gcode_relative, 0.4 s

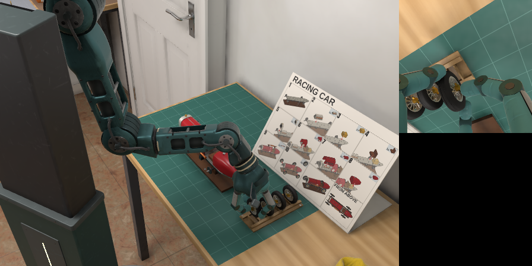R 214 -360 65, 0 0 -100, 0 100 0, 36, tips 0 -38 152, 2 1 140, -34 20 152. Base. Camera -577 -641 997, 69 37 -62, 47 -88 -2

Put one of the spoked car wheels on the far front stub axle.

G91 G1 X12.2 Y10.5 Z37.2 A3.4 B-6.3 C-5.5 S21.7
